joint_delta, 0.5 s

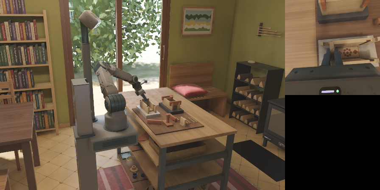R joints -96 65 -59 91 -137 -34 32, 443 492 117, 53 0 -85, 1 -100 0, 11. Torso joints 570. Base. Camera -319 -1431 863, 34 88 -32, 94 -35 1

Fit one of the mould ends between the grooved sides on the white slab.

R504510510501508511499489 B500500500
